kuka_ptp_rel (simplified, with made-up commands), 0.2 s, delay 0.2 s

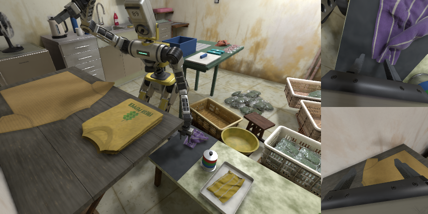R joints 130 33 -77 86 60 -106 -120, 515 -226 900, 81 -35 -46, -39 -92 1, 110. L joints -26 0 33 90 14 -69 -35, 146 393 53, 0 1 -100, -1 100 1, 55. Torso joints 266. Base. Camera 1018 773 1003, -68 -47 -56, -56 83 -2

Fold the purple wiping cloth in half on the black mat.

L: PTP_REL {A1 0.01, A2 -0.01, A3 0.00, A4 -0.07, A5 -0.01, A6 0.07, A7 -0.01}
